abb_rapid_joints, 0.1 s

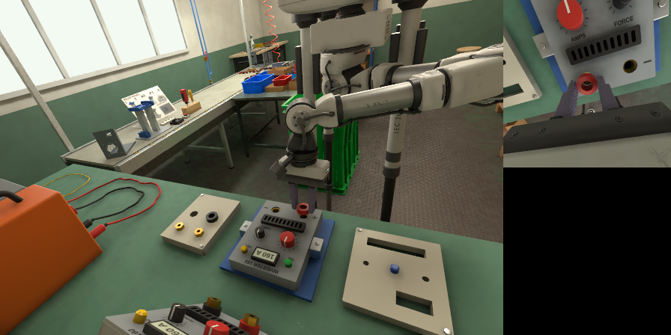R joints -66 99 89 136 89 82 -69, 601 -16 70, 12 0 -99, -3 -100 0, 33. Torso joints 635. Camera 1027 161 468, -70 -51 -50, -49 85 -17
MoveAbsJ [-65.8,98.8,88.8,135.8,89.2,82.0,-68.6], vmax, fine, tool0;
g_MoveTo 32.6;
Set_torso [635.3];

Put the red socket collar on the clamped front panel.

MoveAbsJ [-65.5,98.4,89.6,135.7,90.3,81.5,-68.8], vmax, fine, tool0;
g_MoveTo 22.6;
